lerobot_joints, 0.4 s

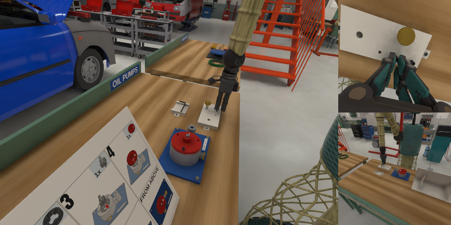R joints 144 13 -13 139 -40 -4 32, 461 -347 48, 0 0 -100, -18 -98 0, 8. Torso joints 673. Base. Camera 633 423 477, 8 -83 -55, -99 -14 8
{"j1.pos": 143.8, "j2.pos": 12.9, "j3.pos": -13.3, "j4.pos": 139.1, "j5.pos": -39.9, "j6.pos": -3.6, "j7.pos": 32.0, "grip.pos": 7, "t1.pos": 673.4, "forward.pos": 0.0, "left.pos": 0.0, "turn_left.pos": 0.0}

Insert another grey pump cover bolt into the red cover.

{"j1.pos": 149.9, "j2.pos": 14.3, "j3.pos": -3.6, "j4.pos": 138.8, "j5.pos": -47.6, "j6.pos": -14.1, "j7.pos": 19.7, "grip.pos": 0, "t1.pos": 673.4, "forward.pos": 0.1, "left.pos": 0.0, "turn_left.pos": 0.0}
